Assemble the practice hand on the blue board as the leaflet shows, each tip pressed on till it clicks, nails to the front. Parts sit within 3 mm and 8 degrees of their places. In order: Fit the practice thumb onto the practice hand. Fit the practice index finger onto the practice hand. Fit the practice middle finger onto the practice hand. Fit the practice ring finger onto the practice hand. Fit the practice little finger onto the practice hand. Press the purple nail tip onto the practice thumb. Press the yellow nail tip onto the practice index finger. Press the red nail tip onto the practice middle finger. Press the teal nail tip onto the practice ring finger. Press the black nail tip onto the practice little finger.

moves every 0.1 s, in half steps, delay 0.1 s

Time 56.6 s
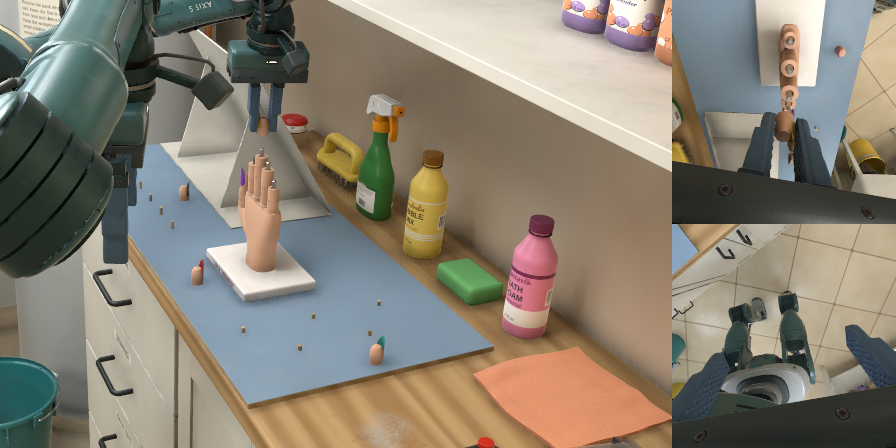C525 R458599453499600499512500401110e459556379 L482622595495599512405500469018e419594613

L495508503500482500500
hold
hold
L499522504501500498500
L496542507502500493500
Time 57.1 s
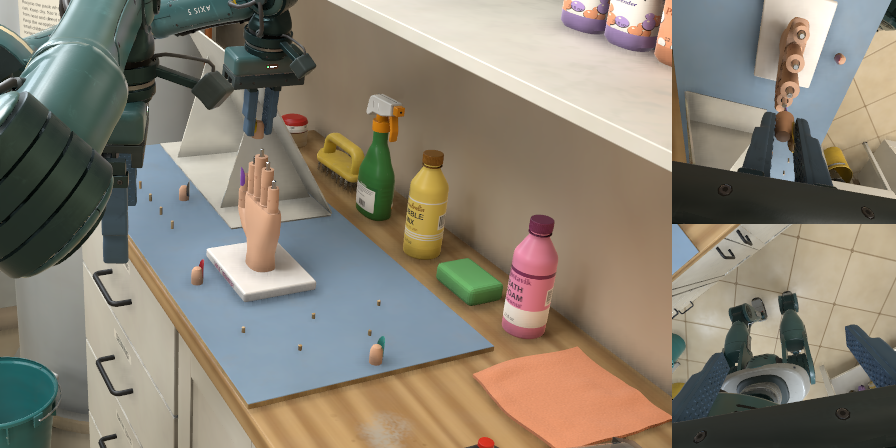C525 R458599453499600499512500401110e459556379 L481624596493599512411500454018e418594613

L496540507
L499528502
L502524500
L500520500
L500520500
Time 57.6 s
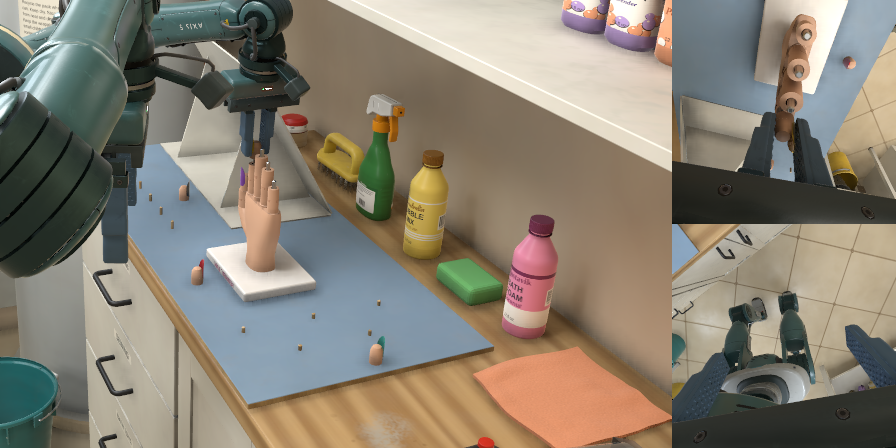C525 R458599453499600499512500401110e459555379 L480633597496599513411503454018e414597614

L500522500
L500520500
hold
L500504500
L500498500
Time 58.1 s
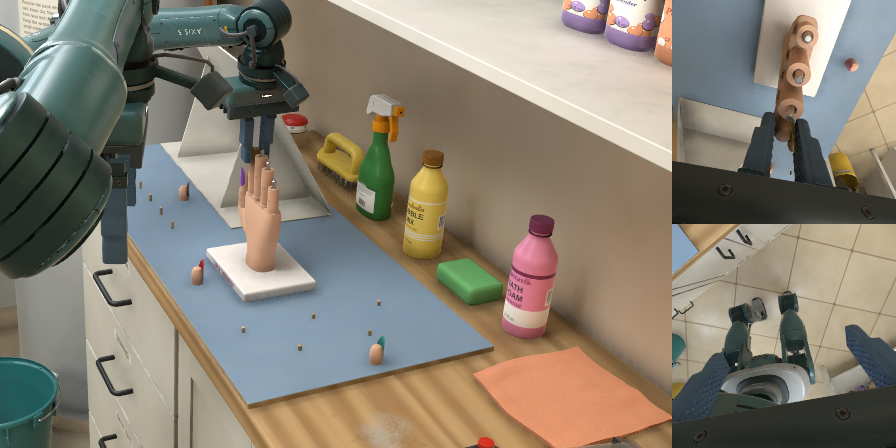C525 R458599452499600500512500401110e459556379 L480635597497599514412503454018e413597614

L500496500
hold
hold
L500496500502498500511
hold
L500498500500500500500
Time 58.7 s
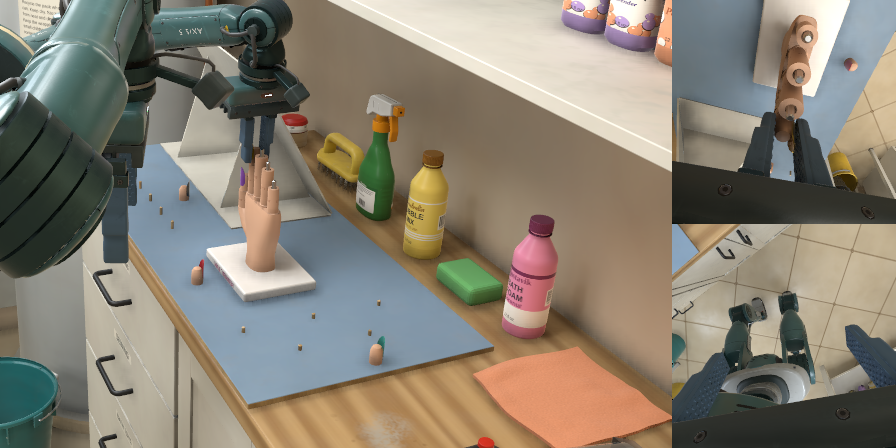C525 R458599453499600499512500401110e459556379 L480635597496599514412503453018e413597614

hold
L500488498500500500511
Re498500500 L501462494e506486499
L497450470499498496500
L488454435496492493500
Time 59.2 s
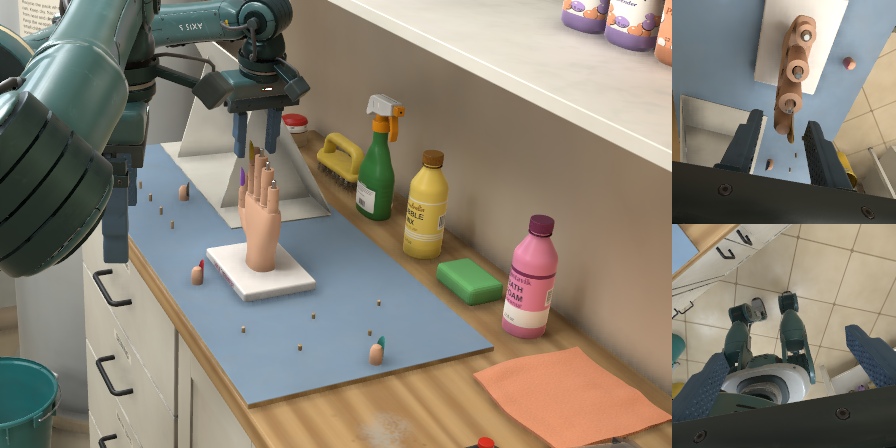C525 R458599453499600499512499401110e459555379 L480631597496599514412503453040e414596614

L476492417492492494500
L460544427489496497500
L451586450485500499500
L451608475488504501500
L455614492490504500500
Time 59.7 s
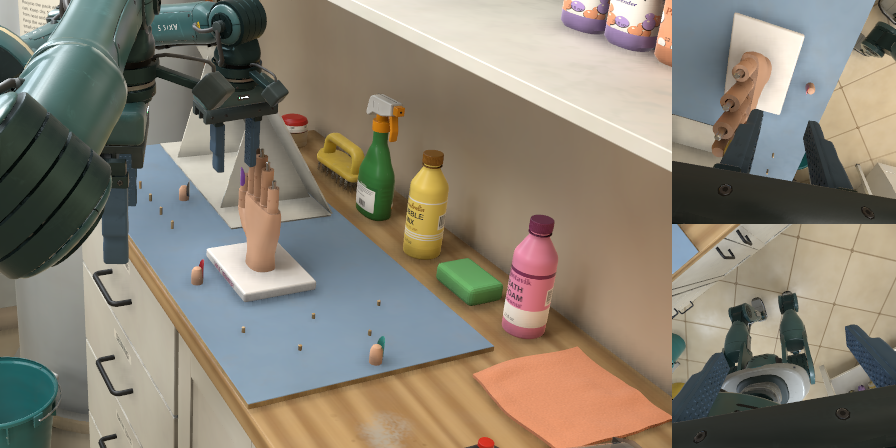C525 R458599453499600499512500401110e459555379 L472635579500600507414504449040e410596615

L457614500492504500500
L464602503494504501500
L476578502
L488546501
L496520499
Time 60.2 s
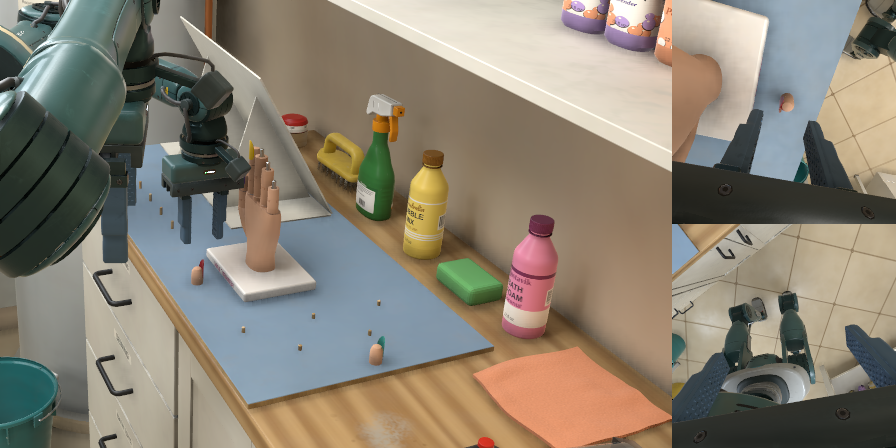C525 R458599453499600499512500401110e459556379 L462662578500600500412500452040e398599616

L500504500
L500500500
hold
L500508500500500500489
L498524500
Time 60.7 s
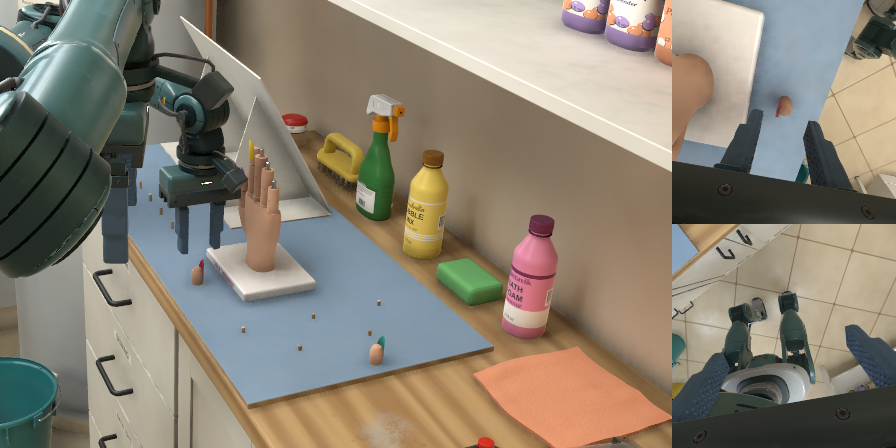C525 R458599453499600499512500401110e459556379 L462665578500600500412500452040e398599616

L496540501500498500500
L498552500
L498550500
L498538500
L498524500500500498471
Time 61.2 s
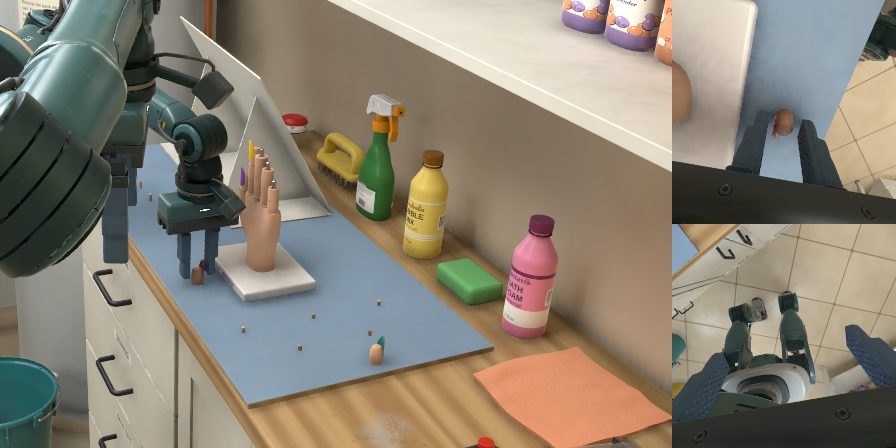C525 R458599453499600499512500401110e459555379 L461677579499600500413500451029e400601616

hold
hold
hold
L502488501500502500500
L502464501500506500500
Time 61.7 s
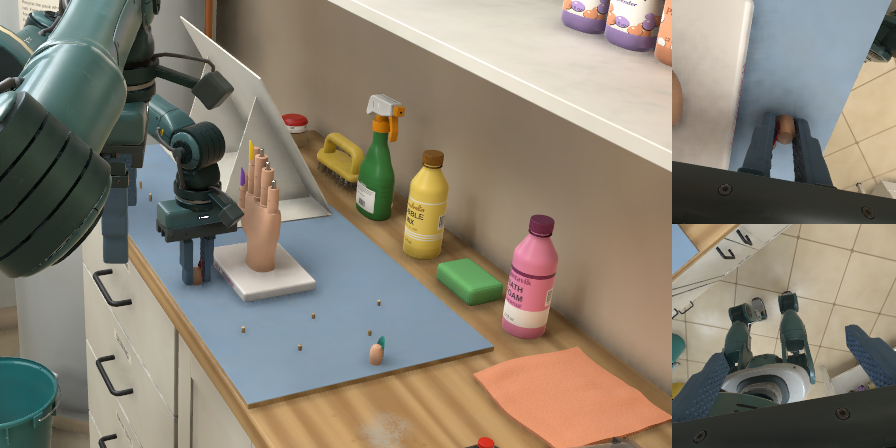C525 R458599453499600499512500401110e459555379 L461679579500600500413500451018e400602616

L504446501500520500500
L510436500500544500500
L515434503500560502500
L514434505500566502500
L513436503500566500500
